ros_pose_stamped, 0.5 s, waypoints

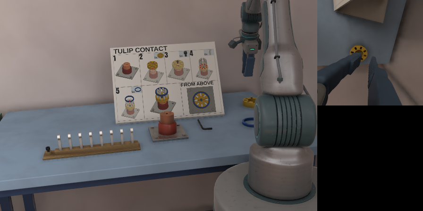R 660 -168 143, 26 -5 -97, 95 -18 26, 24. Camera -712 408 491, 94 -14 -32, -16 -99 -4
pose: {position: {x: 0.6597, y: -0.1676, z: 0.1427}, orientation: {x: 0.763, y: 0.633, z: 0.082, w: 0.103}}
gripper: {position: 0.0239}

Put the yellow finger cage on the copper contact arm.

pose: {position: {x: 0.6794, y: -0.1989, z: 0.0686}, orientation: {x: 0.760, y: 0.634, z: 0.094, w: 0.107}}
gripper: {position: 0.0900}
